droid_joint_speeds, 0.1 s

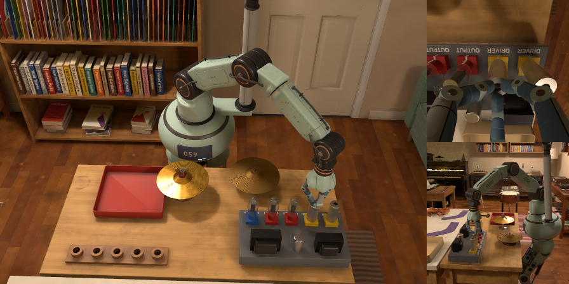R joints -45 45 70 -6 61 -13, 434 432 171, 0 -1 -100, 50 87 -1, 11, tips 0 -14 146, 12 7 146, -12 6 146. Torso joints 295. Base. Camera 1436 106 1348, -74 -2 -67, -2 100 0

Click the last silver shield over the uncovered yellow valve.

[-0.03, -0.24, -0.09, 0.01, 0.31, -0.01, 1.00, 0.000, 0.051, -0.020, -0.060, -0.029, -0.030, 0.050, -0.029, -0.030, -0.001, 0.000, 0.000, 0.00]
